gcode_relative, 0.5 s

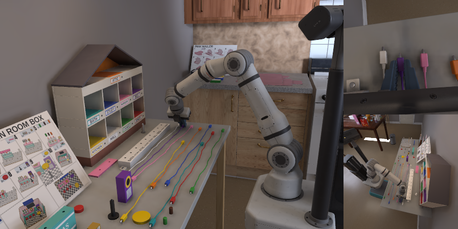R 591 -223 22, 3 -57 -82, -100 -5 0, 11. Base. Camera -14 1152 562, 42 -86 -31, -90 -43 -3

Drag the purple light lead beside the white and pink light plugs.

G91 G1 X-0.2 Y-1.4 Z-1.6 A0.0 B0.0 C0.0 S25.7
